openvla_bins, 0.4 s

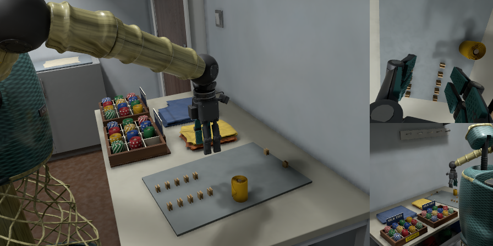R 70 61 985, 9 91 41, 29 37 -88, 62. Base. Camera 630, -9 -91 -41

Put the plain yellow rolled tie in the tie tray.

182 160 90 128 128 128 141 128 128 128
